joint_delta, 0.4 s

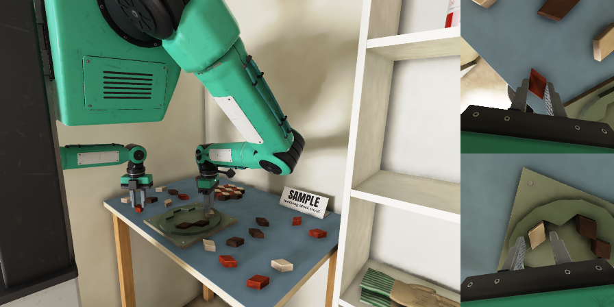R joints 47 -2 -95 80 -133 81 -40, 398 148 53, 1 0 -100, -79 -61 -1, 42. L joints -40 11 12 124 17 -86 47, 200 363 41, 0 0 -100, 77 -63 0, 28. Torso joints 897. Camera -94 -607 452, 60 77 -21, 79 -62 0

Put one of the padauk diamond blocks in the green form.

R537572525548535505443500 L532535398559466434449473
